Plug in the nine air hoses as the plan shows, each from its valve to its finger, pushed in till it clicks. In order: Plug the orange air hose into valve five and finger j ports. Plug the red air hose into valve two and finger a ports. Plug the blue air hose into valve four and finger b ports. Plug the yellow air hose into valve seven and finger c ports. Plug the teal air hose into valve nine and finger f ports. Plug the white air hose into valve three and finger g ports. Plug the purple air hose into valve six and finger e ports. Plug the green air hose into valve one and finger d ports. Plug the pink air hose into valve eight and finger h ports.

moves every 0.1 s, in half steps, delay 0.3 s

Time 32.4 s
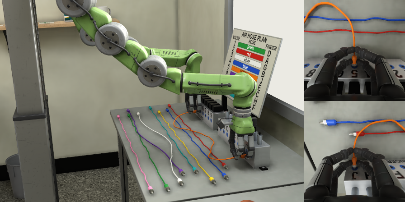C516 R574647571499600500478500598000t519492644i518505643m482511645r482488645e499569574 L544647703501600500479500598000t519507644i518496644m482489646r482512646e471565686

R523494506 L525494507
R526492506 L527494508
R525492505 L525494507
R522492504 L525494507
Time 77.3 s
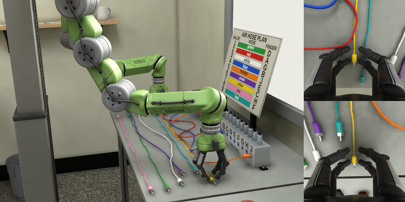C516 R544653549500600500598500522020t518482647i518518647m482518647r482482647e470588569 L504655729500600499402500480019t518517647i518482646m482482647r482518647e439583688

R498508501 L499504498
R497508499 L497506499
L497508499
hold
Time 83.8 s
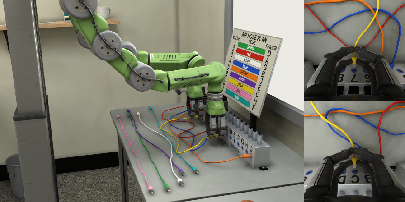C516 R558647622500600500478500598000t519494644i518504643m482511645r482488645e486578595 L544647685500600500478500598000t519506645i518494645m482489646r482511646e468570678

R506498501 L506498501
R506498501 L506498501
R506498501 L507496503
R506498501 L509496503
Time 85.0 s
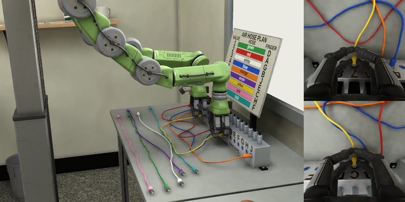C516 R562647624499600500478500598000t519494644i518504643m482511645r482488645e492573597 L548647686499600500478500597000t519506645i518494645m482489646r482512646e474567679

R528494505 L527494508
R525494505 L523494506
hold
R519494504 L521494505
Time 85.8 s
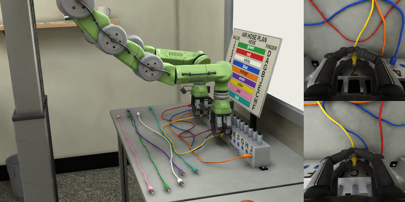C516 R564647624498600500479500598000t519494644i518504643m482511646r482488645e495570598 L549647686499600499478500597000t519506645i518494645m482489646r482512646e478564679

R506496501
hold
hold
R504496499t500515492i500478487m500471484r500529484 L506496501i500525485m500530483r500470483
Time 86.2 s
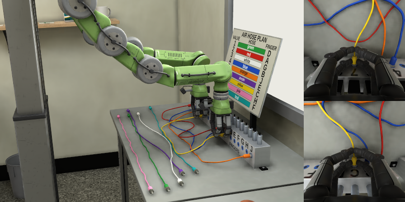C516 R564647624499600500478500598000t519494644i518504643m482511646r482488645e493572597 L549647686499600500478500598000t519506645i518494645m482489646r482512646e476566679

R503496501t500508496i500488493m500481491r500520491 L503496501t500491494i500515491m500520490r500480490
R500494500t500496500i500504500m500497498r500504498 L501494502t500503500i500498499m500503498r500496498
R499492498t500489503i500513503m500506501r500495501 L500492500t500511502i500489502m500494501r500505501
R497486499t500488503i500515504m500507501r500494501 L500486500500500500500t500511502i500487502m500493501r500506501
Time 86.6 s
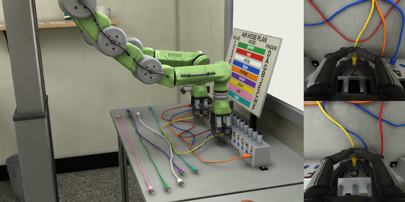C516 R564647624499600500478500598000t519494644i518504643m482511646r482488645e493573597 L549647686499600500478500598000t519506645i518494645m482489646r482512646e475566679

R494480499i500512503m500507501r500494501 L496480501t500509502m500493501r500506501
R488474496500502500500t500497500i500505501m500503500r500497500e500502500 L486472500500498500500t500503500i500495501m500496500r500503500e490494500
R483468492500506500500i500501500r500499500e488510493 L479468502500494500500m500499500r500501500
R475474481500516500500t500501500e480518489 L470474513500482500500
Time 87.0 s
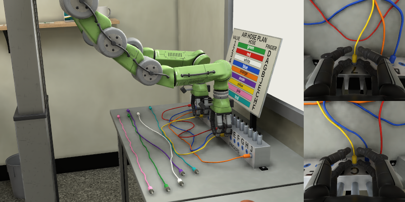C516 R564645624500600500478500598016t519483647i518515646m482516647r482484646e492573597 L550645686500600500478500598016t519517647i518485646m482484646r482516647e474566679

R470486470500530500500e476522483 L460486527500468500500m500501500
R469494455500540500500 L448494545500456500500i500501500
R466498443500544500500 L440498561501452502500
R463500436498546501500 L435500571501450502500
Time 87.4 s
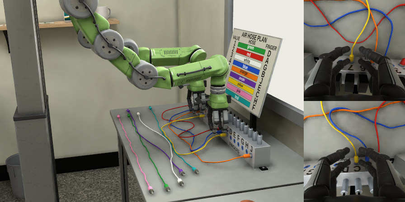C516 R560640621500600500487500599020t519482646i518518647m482518646r482482646e488577595 L545640688500600500469500595020t519518646i518482647m482482647r482518647e470567679

R462500434498546501500 L433500575500450500500
R463498431500546500500 L429500577500450500500
R461500429501546502500 L429498577501450502500
R461500429498546501500 L431500576501450502500
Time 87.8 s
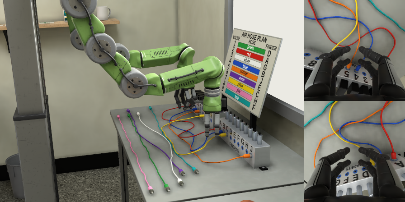C516 R553640609500600500519500598020t519483647i518518647m482518646r482482646e479582589 L533640701500600500438500578019t519518646i518483647m482482647r482518647e459572682

R463500431498546501500 L434500577501450502500
R463500431498546501500 L432500578499450503500
R464500433498546501500 L431500576501450502500
R463502431498546501500 L429502577501450502500
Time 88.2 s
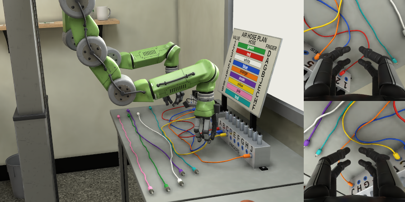C516 R545639594501600500551499586020t519483647i518518647m482518646r482482646e470587582 L518640718501600500413501550019t519518646i518483647m482482647r482518647e448576686

R463506431500548500500 L431506576501450502500
R466516436500546500500 L438514569500450500500
R470528445498544501500 L444526560500450500500
R477534460498538501500 L458532545503458501500
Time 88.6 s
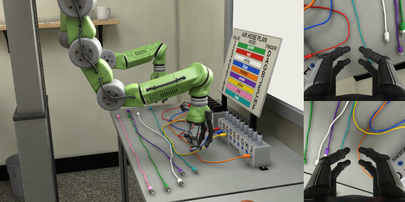C516 R538640579500600500577500563020t519483647i518518647m482518646r482482646e462590578 L503640734500600499401500515019t519518646i518483647m482482647r482518647e441578690

R484534472498530501500 L473534531503468501500
R491526484500518500500 L486526515501482502500
R495516493 L495514506
L497506499502498499500
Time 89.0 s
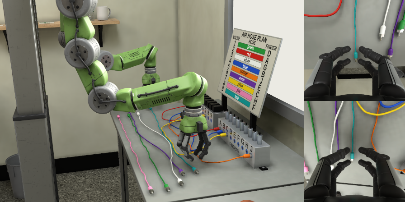C516 R532646569500600500593500537020t519483647i518518647m482518646r482482646e456592576 L493646746500600499402500482019t519518646i518483647m482482647r482518647e438580693

hold
L496498498500500500500
L499498498
hold
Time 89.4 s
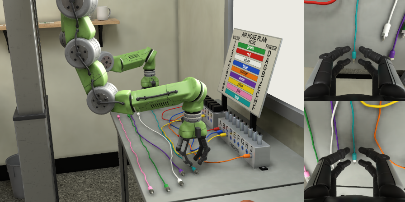C516 R531649568500600500595500532020t519483647i518518647m482518646r482482646e455592576 L492649748500600500403500476019t519518646i518483647m482482647r482518647e437581694

R500502500
R500506500 L499506498500504500500
R497512499 L501512497502506499500
R497522499497502499500 L501522497502506499500
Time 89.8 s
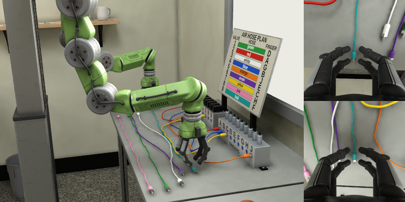C516 R531649568500600500595500532020t519483647i518518647m482518646r482482646e455592576 L492649747500600500403500476019t519518646i518483647m482482647r482518647e437581694

R498530501 L501528497502506499500
R498528501500500500500 L501526497
R499518498 L499518498
R497510499 L497510499500500500500
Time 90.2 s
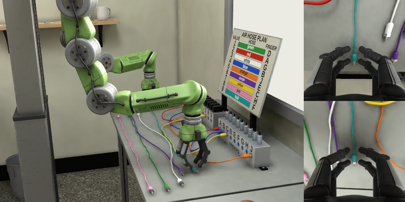C516 R531653568500600499595500532020t519483647i518518647m482518646r482482646e455592576 L492653747500600500402500480019t519518646i518483647m482482647r482518647e437582693

hold
R497510499t500505500i500496500m500496500r500504500 Lt500496500i500504500m500505500r500496500
hold
Rm500496500r500504500 L498510497r500496500
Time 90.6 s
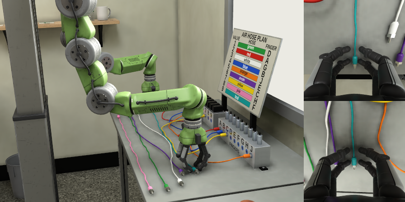C516 R532655568500600500595500532019t519483646i518518646m482518646r482482646e455592576 L493655747501600500402501481019t519518646i518483646m482482646r482518646e438582694

Rt500505500i500496500m500496500r500504500 L498510497t500496500i500504500m500505500r500496500
Ri500496500m500496500r500504500 Li500504500r500496500
Rt500503498i500495498m500495498r500505498 Li500504499m500505499r500496499
Rt500510495i500484493m500483493r500517493 Lt500491496i500515493m500516493r500484493
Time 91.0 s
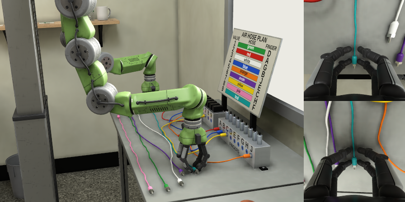C516 R532655568500600500595500532012t519486646i518514646m482514646r482486646e455592576 L493655747501600501402501481012t519514646i518486646m482486646r482515646e438582694

Rt500517490i500475485m500473485r500527485 Lt500484491i500524486m500527485r500473486
Rt500518490i500475485m500470483r500530483 Lt500480490i500527484m500532482r500468483
Rt500517491i500477486 Lt500483491i500524486
Rt500516492i500477487m500471485r500529485 Lm500530483
